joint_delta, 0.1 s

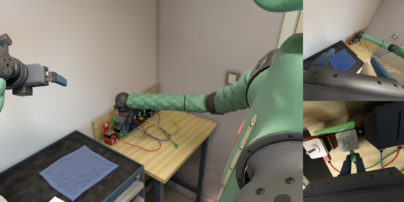R joints 26 50 -28 79 54 -86 24, 765 -605 58, 1 0 -100, -26 -97 0, 15. L joints 58 29 -38 120 -101 76 7, 697 -34 609, 23 -79 -57, -93 -35 11, 110. Torso joints 901. Base. Camera 174 443 887, 33 -82 -47, -93 -37 -1

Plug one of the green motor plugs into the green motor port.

R506497499493499499496485
